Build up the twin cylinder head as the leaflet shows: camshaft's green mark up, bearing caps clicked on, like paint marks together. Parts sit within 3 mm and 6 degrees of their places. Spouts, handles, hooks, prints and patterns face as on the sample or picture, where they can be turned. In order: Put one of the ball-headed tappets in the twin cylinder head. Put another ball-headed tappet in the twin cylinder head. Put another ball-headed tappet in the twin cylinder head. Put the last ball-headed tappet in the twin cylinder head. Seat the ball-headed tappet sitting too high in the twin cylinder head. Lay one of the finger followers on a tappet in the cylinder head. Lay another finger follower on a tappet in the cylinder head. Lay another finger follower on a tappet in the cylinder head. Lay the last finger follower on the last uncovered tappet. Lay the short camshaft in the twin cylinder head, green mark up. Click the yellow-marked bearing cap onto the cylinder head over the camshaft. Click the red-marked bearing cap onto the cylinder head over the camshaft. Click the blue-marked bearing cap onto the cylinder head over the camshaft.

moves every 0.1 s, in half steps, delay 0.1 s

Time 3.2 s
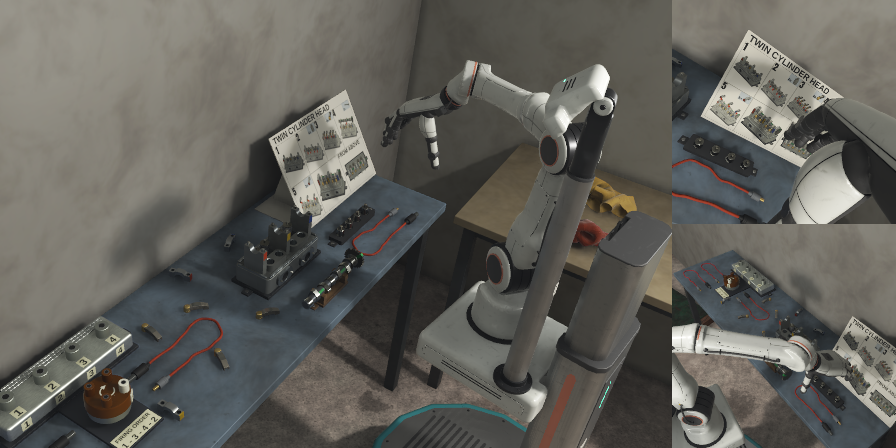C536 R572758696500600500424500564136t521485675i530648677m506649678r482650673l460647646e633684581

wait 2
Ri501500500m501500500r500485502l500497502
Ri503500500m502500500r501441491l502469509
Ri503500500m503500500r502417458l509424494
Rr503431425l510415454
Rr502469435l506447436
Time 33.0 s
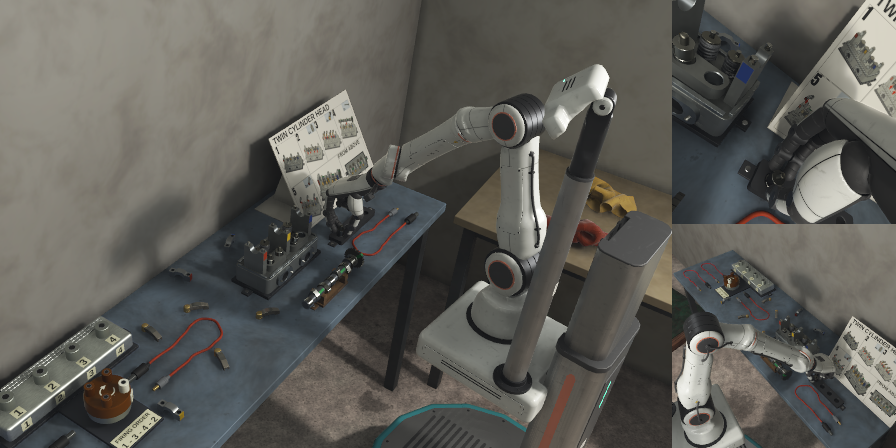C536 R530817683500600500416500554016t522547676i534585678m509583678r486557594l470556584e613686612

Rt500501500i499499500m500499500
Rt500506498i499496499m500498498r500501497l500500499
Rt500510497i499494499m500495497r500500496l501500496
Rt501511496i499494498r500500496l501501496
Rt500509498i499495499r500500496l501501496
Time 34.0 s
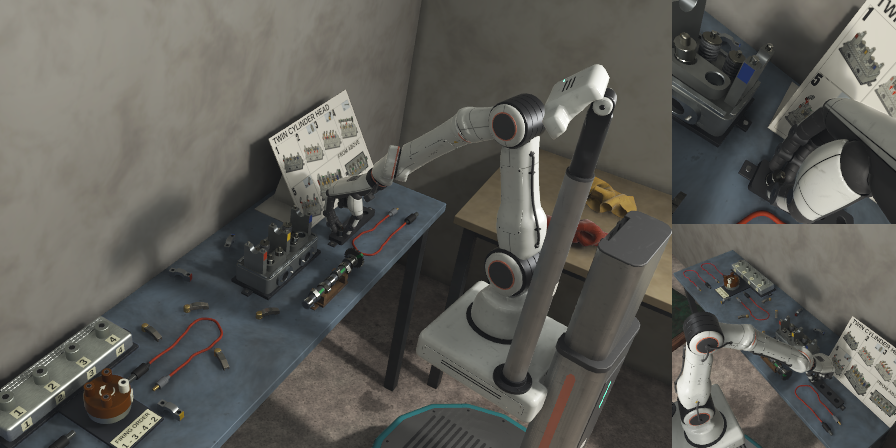C536 R530817683500600500416500554012t522549676i533584678m509581678r486558585l470558577e613686612

hold
Rr500501497l500501497
Rr500502498
R500498500
R499498497
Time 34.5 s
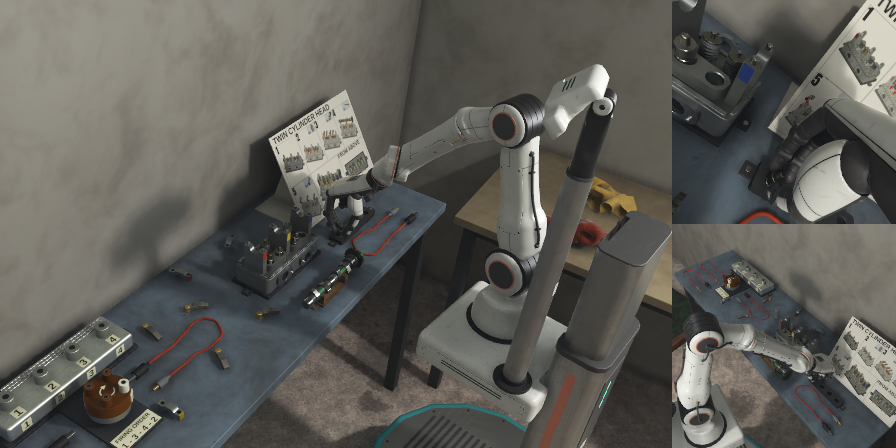C536 R530817683500600500416500554012t522549676i533584678m508581678r486559581l469559573e613686612

Rr499501499
hold
hold
R500474500
R501448498499498502500
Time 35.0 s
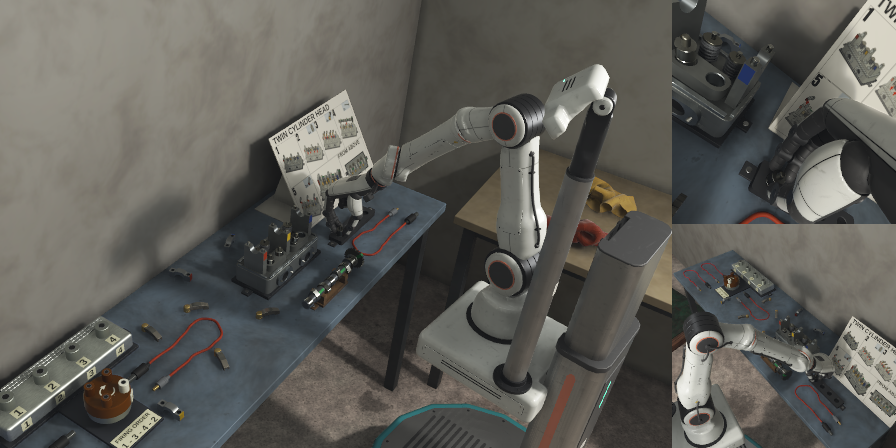C536 R529817683500600500416500554012t522549676i533584678m508581678r485561580l469559572e613686612

R498422495i499494498
R493408491500498500500
R482402485t500511497m500495498
R473406476500496500500t500513497i499493498m500494498
R461416465498496499500t501513496m500494497
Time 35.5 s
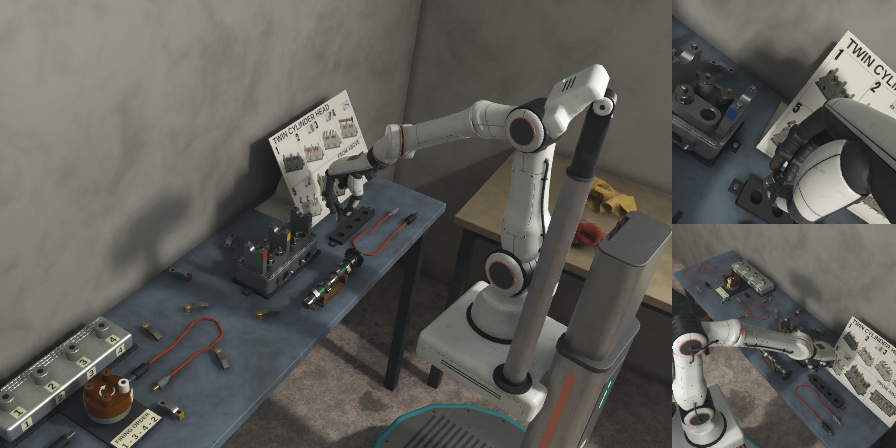C536 R527797681499600500415499553012t522549676i533584678m508580678r485561580l469559572e621683603

R452422456498496499500t501514496i499492498m500493497
R442436448
R437450444500496500500
R434474441
R436502441
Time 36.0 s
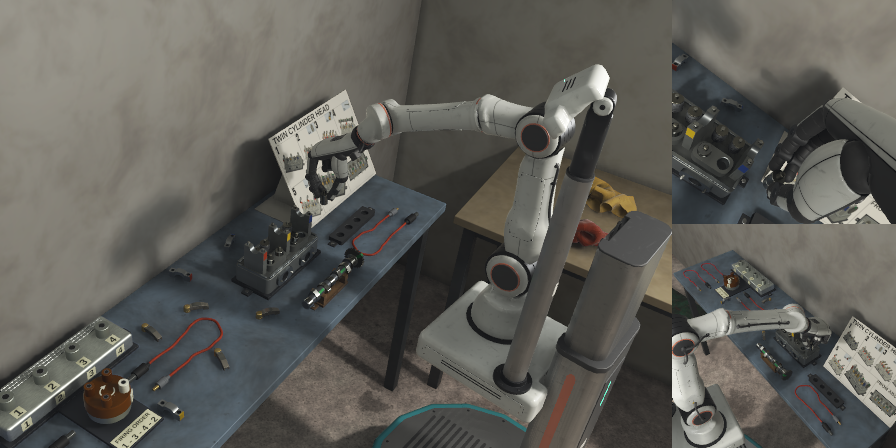C536 R513778668500600500413500550011t521550676i534584678m509581678r485561580l469559572e624683598

R451540453497496501500
R468568470
R484576484499498502500
R496562492
R503534499499498502500
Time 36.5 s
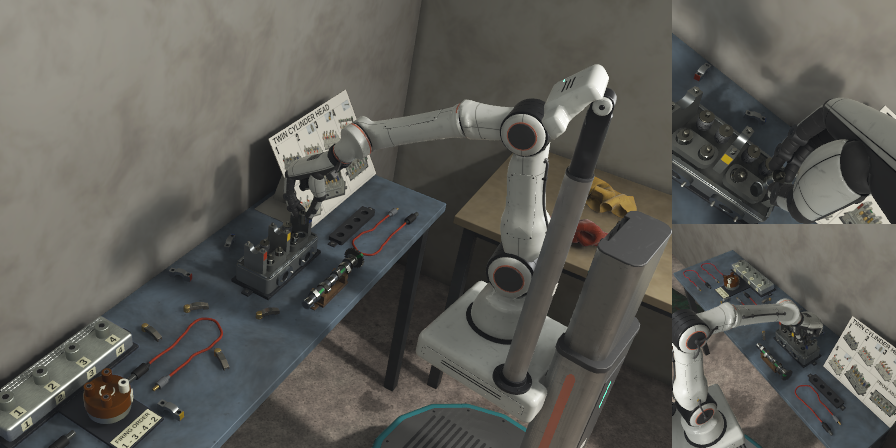C536 R501789658501600500412501548011t521550676i534584678m509581678r485561580l469559572e616684602

R504510501
hold
hold
hold
hold
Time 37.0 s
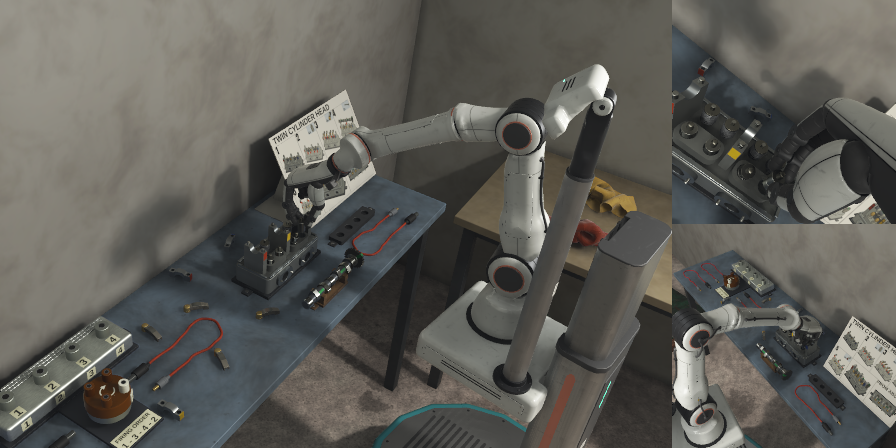C536 R501794657500600500412500547011t521550676i534584678m509581678r485561580l469559572e614684603

hold
R504500501
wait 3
R503508499
R504518499
R504522501
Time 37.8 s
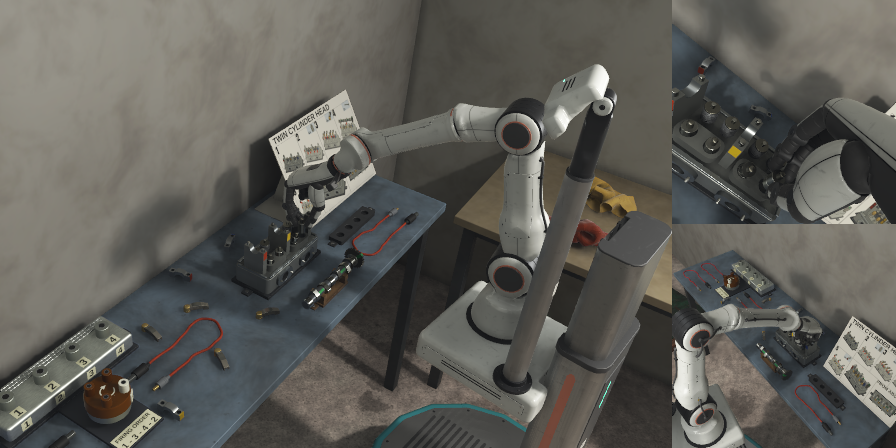C536 R502796657500600500412500547011t521550676i534584678m509581678r485561580l469559572e614684603

R502520501
R502522501
R503520499
R503512499
hold
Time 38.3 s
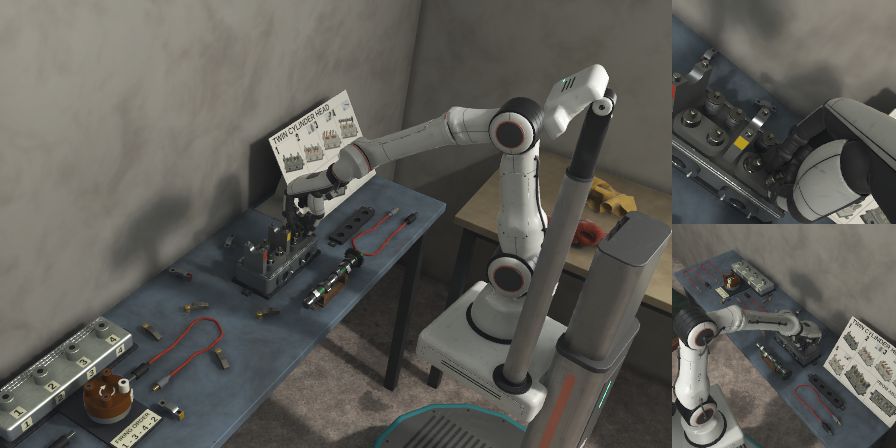C536 R502802658500600500412500547011t521550676i534584678m509581678r485561580l469559572e611685604

hold
R503500499t501510497i499494498m500495498
Rt500503499i500498499m500498499
Rt500499500i500501500m500501500
R503496499t500499500i500502500
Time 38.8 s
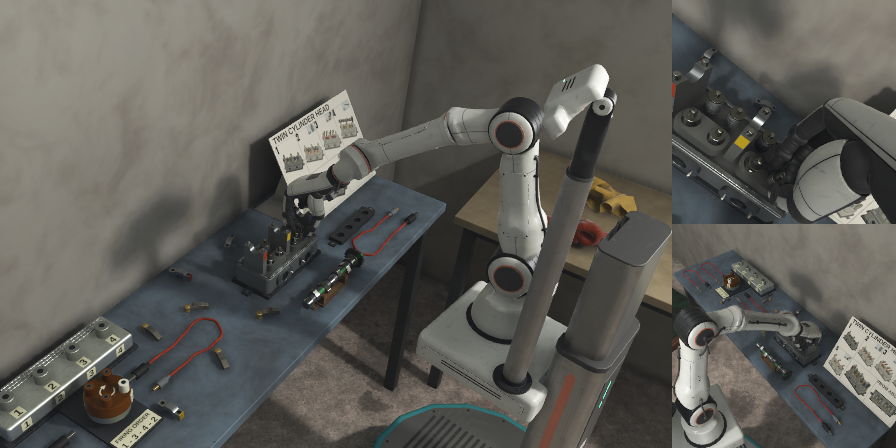C536 R502802658500600500412500547012t521549676i534584678m509581678r485561580l469559572e611685605

R503478499t500499500i500502500m500502500
R502458501t500498500i500502500m500502500
R500440500t500497500i500504500m500503500
R502436501i500502500m500505500r500499502l501498503
R502442501t500493500i500506500m500509500r501495505l500499505
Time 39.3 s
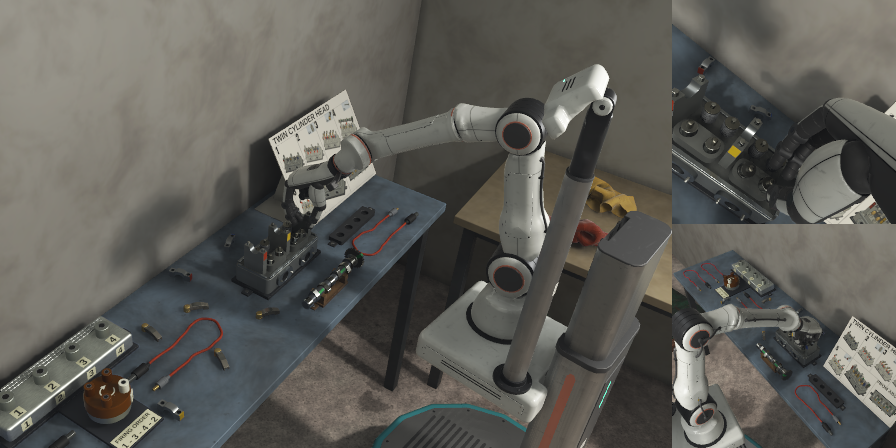C536 R501793658500600500412500547020t521546676i534588678m509585678r485560580l469559572e614684603

R502458501t500488500i499510500m500513500r501498508l500497508
R500476500t500484500i499515500m500516500r501499505
Rt501483500i500516500m500517500r500500504l500500504
Rt501483500i500517500m500517500r499500503l501500502
Rt500482500i500517500m500517500r499500503l501500502
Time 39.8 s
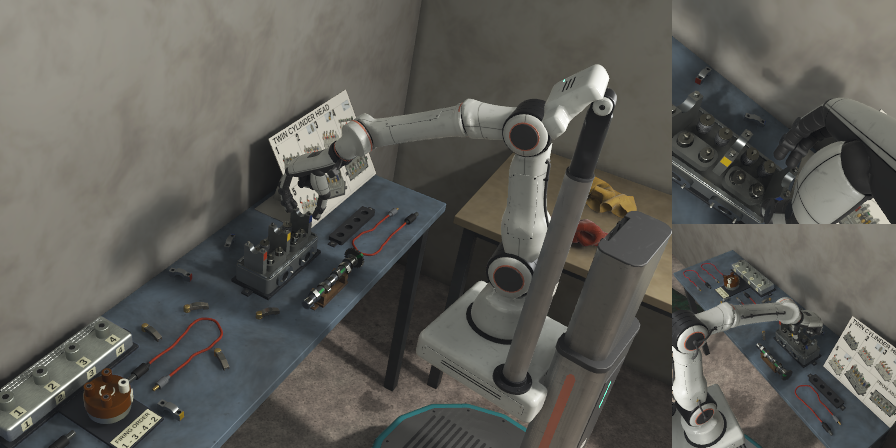C536 R501785658500600500412500547059t521526677i534607678m509607678r486557588l469557581e618683601

Rt500482500i500517500m500517500r500500503l501500502
Rt500488500r500500503l501500502
Rr500500503
Rl501499501
R502494494501506504500t500508500i500496500m500494500
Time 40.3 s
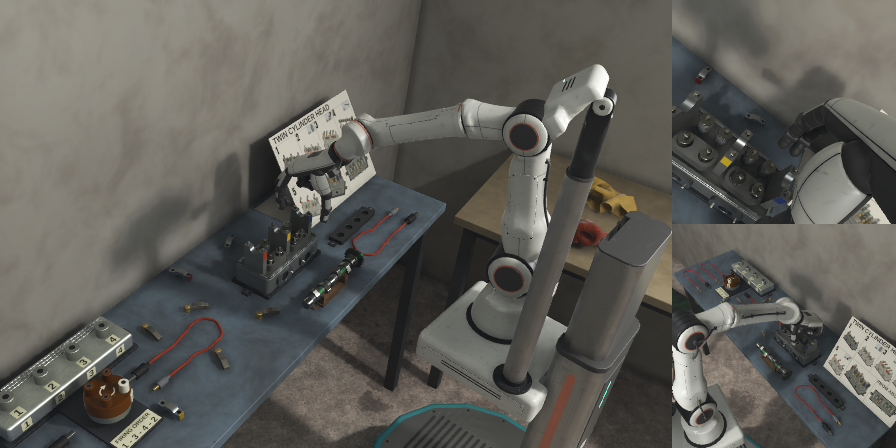C536 R501785658500600500412500547099t521506677i534626678m509626678r486557593l470556584e617683601

R499486485502516511500t500513500i500490500m500488500
R498478476503524516500t500512500i500489500m500488500
R497482473503524516500t500511500i500489500m500488500
R496490475504520514500t500510500i500488500m500488500
R496498475504518514500t500509500i500488500m500487500
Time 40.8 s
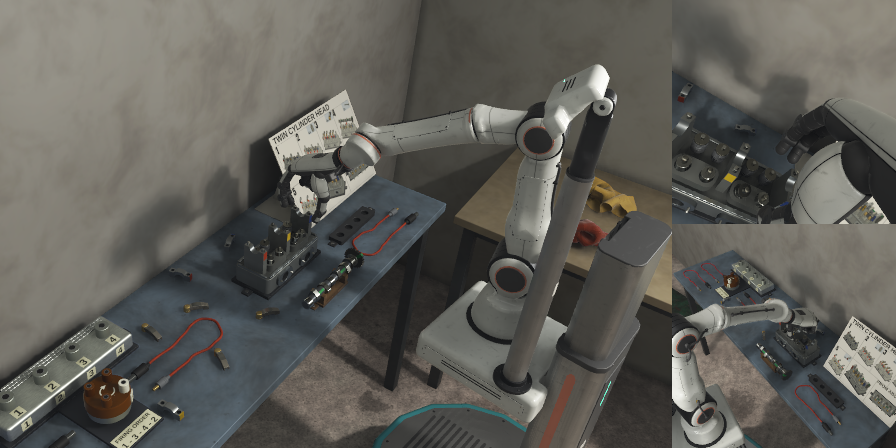C536 R500782653489599503422490561069t522521677i534613678m509611678r486557594l470556585e623683597

R495500477504520514500t500509500i500487500m500487500
R496512482504518512500t500509500i500487500m500488500
R498532489503514510500t500510500i500494500m500494500
R501548492504514508500t500505500m500499500
R500554494502510507500t500503499i500496499m500496499r500500499l500500499
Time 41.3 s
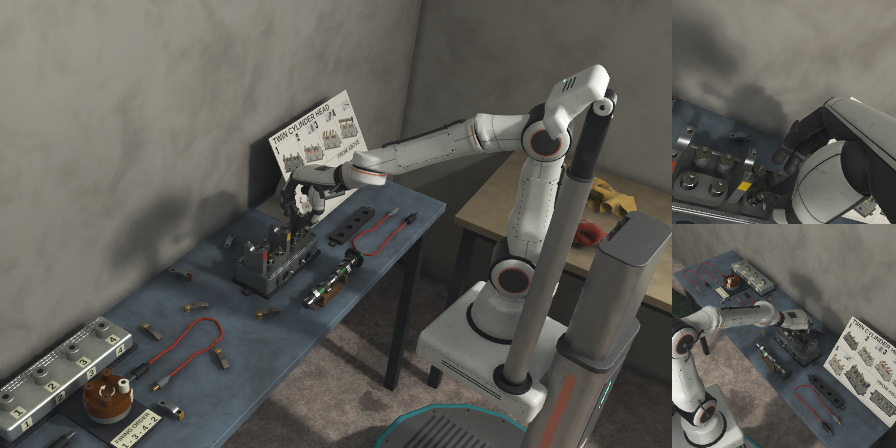C536 R498786648479597508434480572037t522536677i534595678m509594678r486557594l470556585e625683596

R499558496t500502500i500496500m500498500r500500501l500500501
R503552499t500504500i500494500m500494500l500500501
R502538501i500495500m500495500r500500501
R504520501t500504500i500494500m500494500
Rt499504500i500494500m500494500l500500499
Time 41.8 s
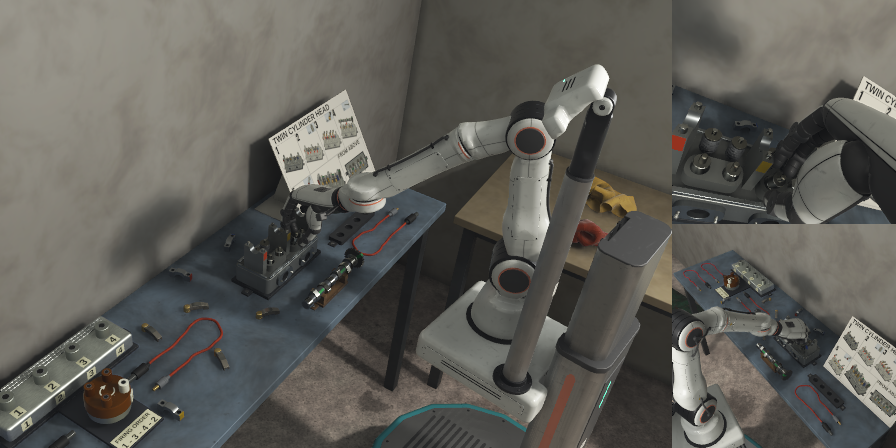C536 R498799648477597510436478574026t522540677i534588678m509587678r486557594l470556585e617683598

Rt499504500i500495500m500499500
Rt500504500i500499499
Rt500505500
Rt500505500
Rt500505500
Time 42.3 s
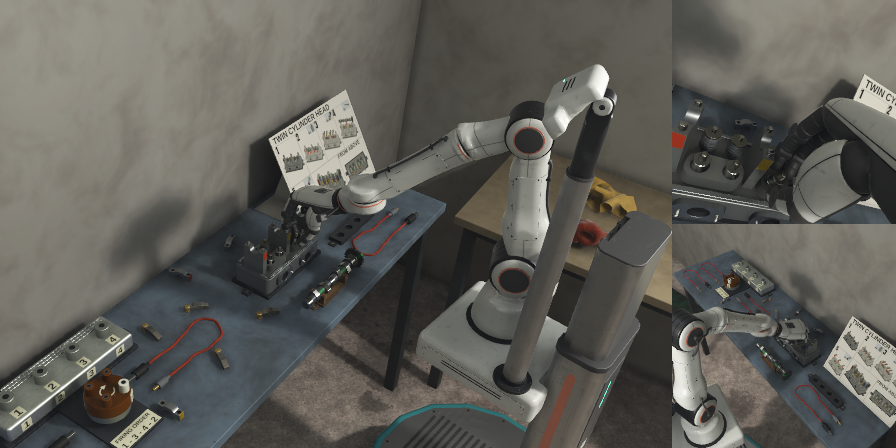C536 R498800648477597510436478574017t521547677i534586678m509586678r486557594l469556584e617683598

Rt500505500i500501500
Rt500502500
Rt500504498i499497499m500496498r500501498l501500499
Rt501509497i499495499m499493498r500500496l501501496
Rt501514495i498493498m499491496r500500496
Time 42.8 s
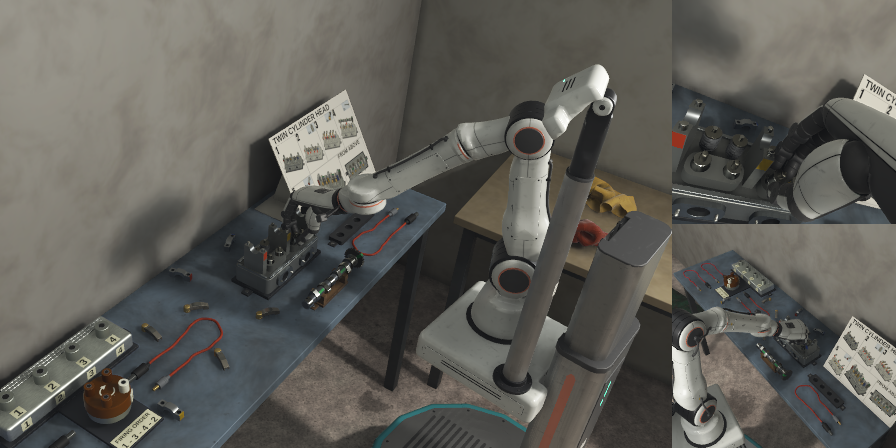C536 R498800648477597510436478574014t522551676i534586678m509586678r486557593l470556584e617683598

Rm499493497r500500496l501501496
Rr500500496l501501497
Rr500500496l501501497
Rr500501496l500501497
Rt500510497i500495499m500494498r500501496l500500497
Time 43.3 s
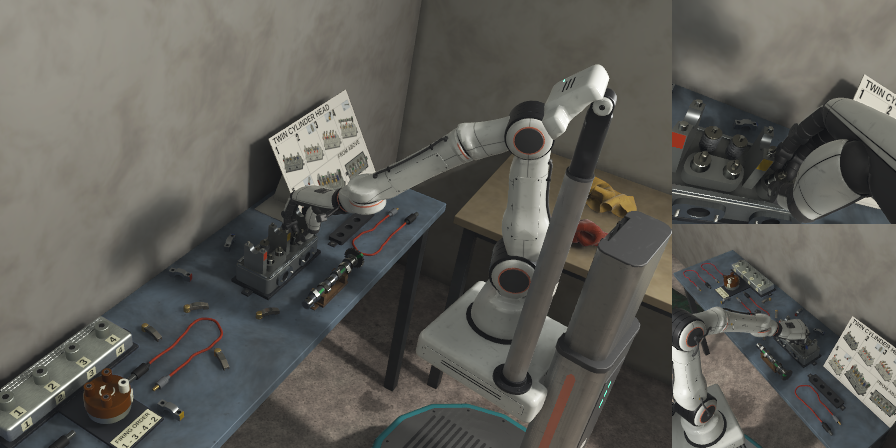C536 R498800648477597510436478574011t522552676i533585678m508584678r486557587l470558578e617683598

Rt500508498i500496499m500495498r500501496l500501497
R501488503501500498500r499501496l500501497
R499470502498500493500l500501497
R497466503495502485500t500509497r499502498l500501498
R492480504492500480500t500510497i499496499
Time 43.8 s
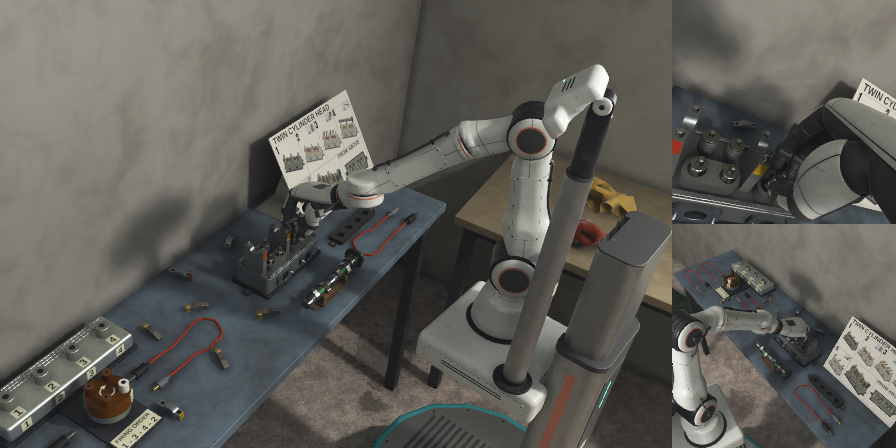C536 R498796648480598509436480574012t521551676i534585678m508584678r486558581l469559573e618683598

R490492503491498478500t501511496i499495498m500494497r500502499
R490492503489500477500t501513496i499494498m500493497r500502499
R494494500490500480500
R496496499
R500498500499498497500
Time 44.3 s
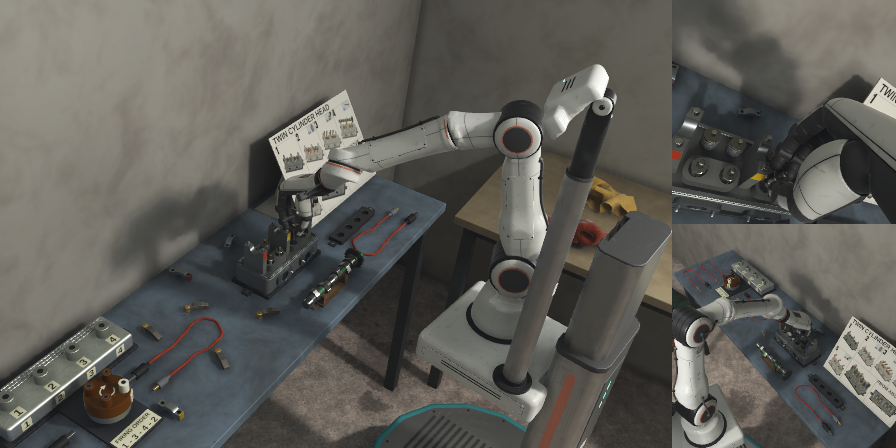C536 R496794648500600500434499575011t521552676i534585677m509584678r486561580l469560572e611684600

hold
hold
hold
R504504501
R504508501
R502510501
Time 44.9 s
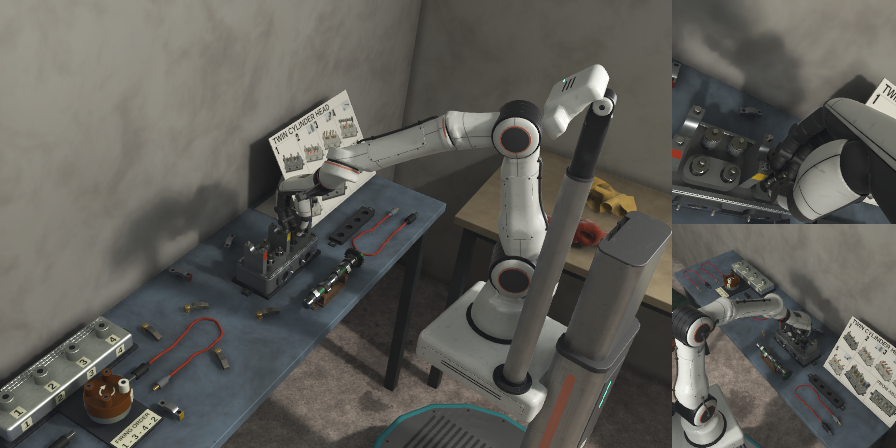C536 R496795648500600500434500575011t521552676i534585677m509584678r486561580l469560572e611685600

R502508501
R502508501
R502508501
R502510501
R504510499
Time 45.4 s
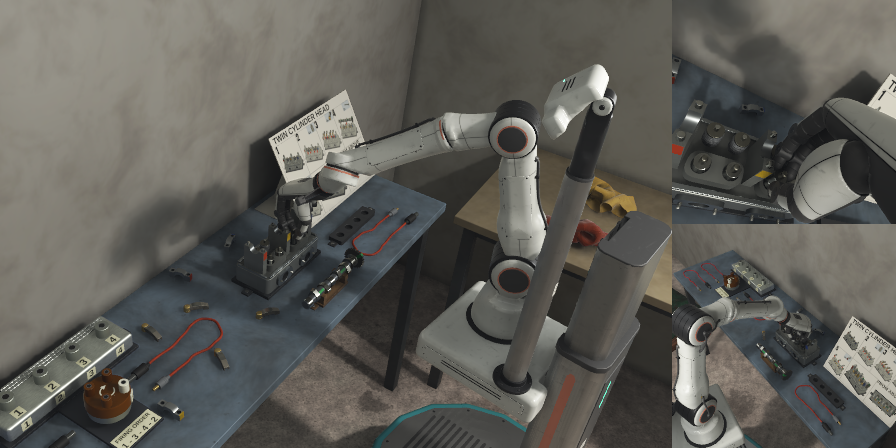C536 R496798648500600500434500575011t521552676i534585677m509584678r486561580l469560572e609685601

R504510499
R502508501
R502510501
R503510499
R504508499
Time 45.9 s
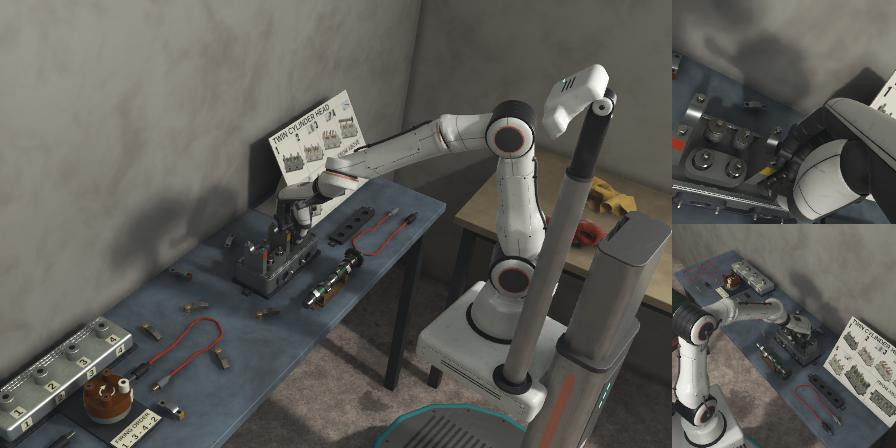C536 R496801648500600500434500575011t521552676i534585677m509584678r486561580l469560572e608685601

hold
hold
Rt500509497i499495499m500495498
R502500501t500503499i500498499m500498499
Rt500499500i500501500m500501500
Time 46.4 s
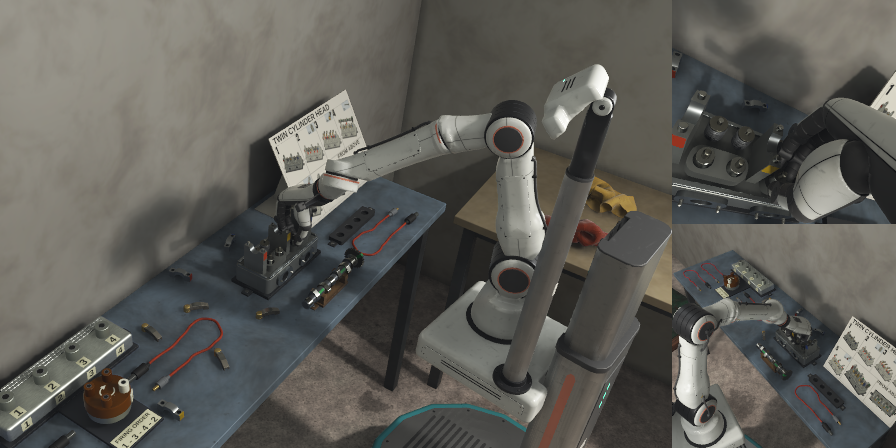C536 R496802648500600500434500575012t521552676i534585678m509585678r486561580l469560572e607685601

R502496501t500499500i500502500
R503478499t500499500i500503500m500502500
R502458501t500498500i500503500m500503500
R502440501t500497500i500504500m500504500
R502436501t500496500m500503500r500499502l500499502
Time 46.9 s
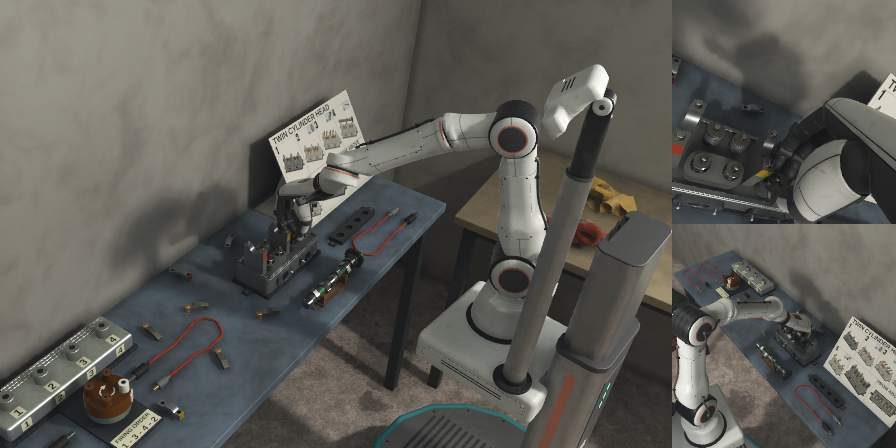C536 R496797648500600500434499575018t521549676i534588677m509588678r486561580l469560572e609685601

R502442501t501491500i500508500m500507500r500499505l500499505
R503456499t501486500i500512500m500511500r500498505l500498505
R502478501t500482500i500516500m500516500r500498509l501497508
R502492501t500482500i500517500m500517500l501498506
Rt500482500i500518500m500517500r500501505l500500504
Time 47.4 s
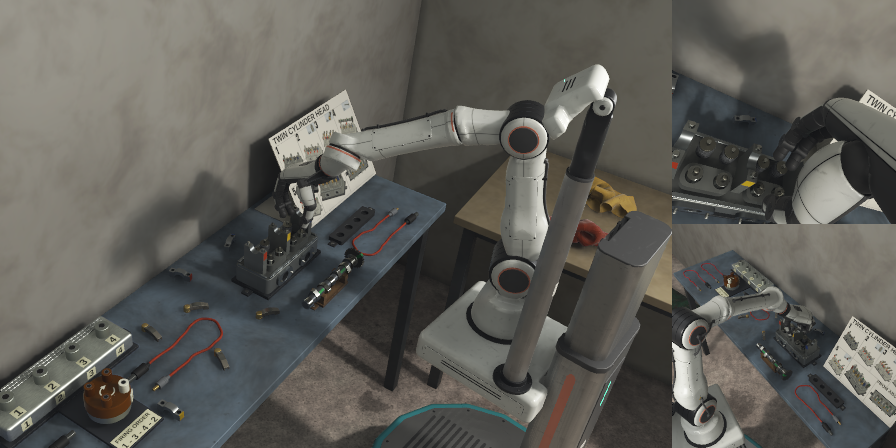C536 R496785648500600500434500575052t521531676i534605677m509604678r486558588l469556580e614684599

Rt500482500i500518500m500517500r500500503l501500502
Rt500484500i500515500m500515500l501500502
Rt500489500i500508500
Ri500502500r500499501l500499501
Rr500499501
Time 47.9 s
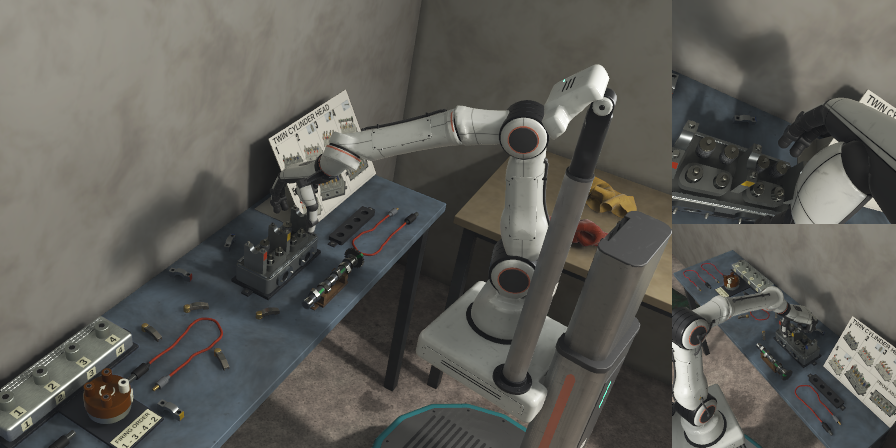C536 R496785648500600500434500575099t521507676i534627678m509627678r486558593l470556584e614684599

hold
Ri499501501m500499500
Rt500495501i496507501m499484497
Rt500488501i492511501m498452474
Rt500483499i491517498m499442447
Rt501485498i492511498m501457442
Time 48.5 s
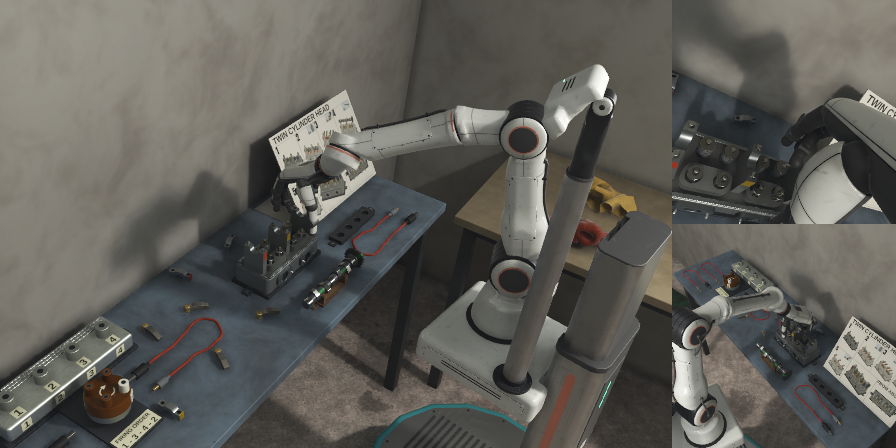C536 R496785648500600500434500575096t521496677i528637679m507590661r486557594l469555585e614684599

Ri495508498m502483461
Rt500496499
Rm501499492
Rm500501494
Rm500501496 B500502500
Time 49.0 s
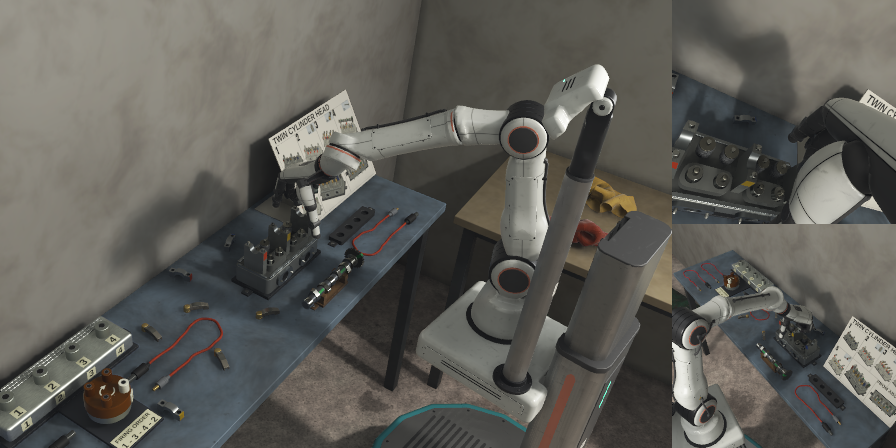C536 R496785648500600500434500575099t521484675i521648676m509561608r486557594l469555585e614684599

B499509500
B497519500
B496529500
B495538500
B494545500
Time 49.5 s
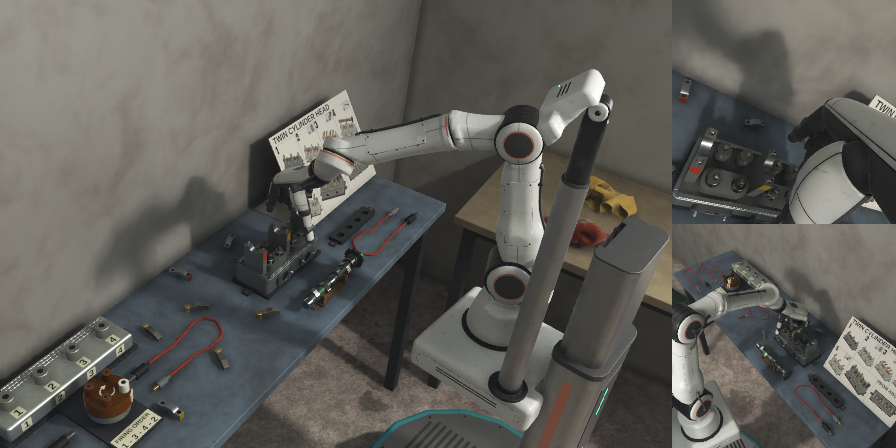C536 R491785640500600500434500575100t521484675i521648676m509562606r486557594l469555585e610684593

B493553500
B492559500
B492563500
B492566501
B491567501
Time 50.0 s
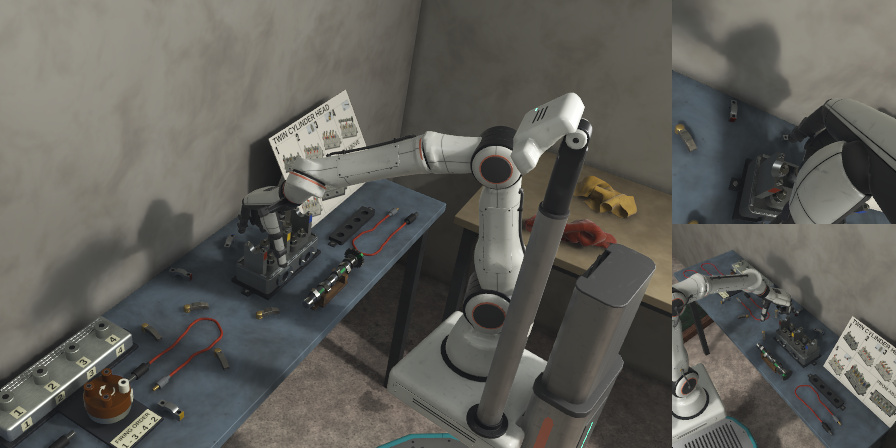C536 R474785614500600500434500575100t521484675i521648676m509562606r486557594l469555585e594684568

B491567500
B491567500
B492564500
B492559500
B493553500
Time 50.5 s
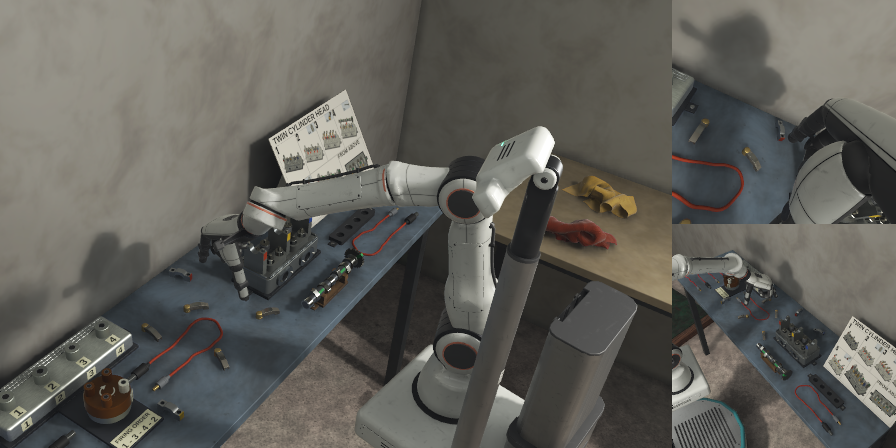C536 R454785583500600501434500575100t521484675i521648676m509562606r486557594l469555585e574684537

B494547500
B495538501
B496530501
B497521500
B498511500
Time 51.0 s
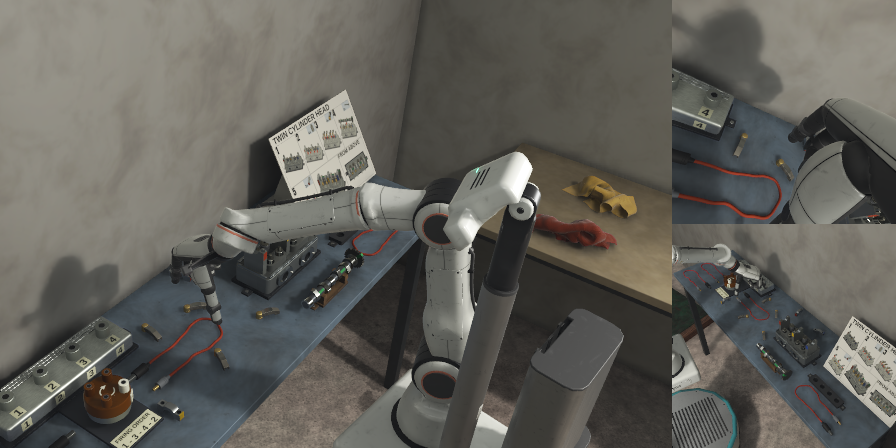C536 R443785565500600501433500575100t521484675i521648676m509562606r486557594l469555585e562684517

hold
hold
hold
hold
hold
